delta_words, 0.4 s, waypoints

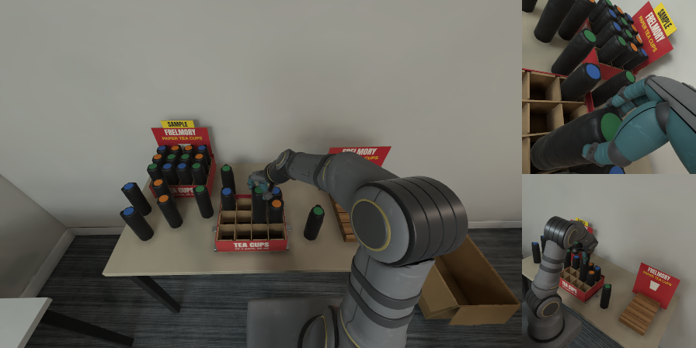R -8 551 453, 0 100 0, -72 0 69, 36, tips 13 14 105, 18 61 105, 4 63 106. Base. Camera 1541, 0 71 70, 100 0 0

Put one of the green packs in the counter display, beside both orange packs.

R down 20 near 1 tipaway 0 close 15t501512498i500494499m500495499 B500500500
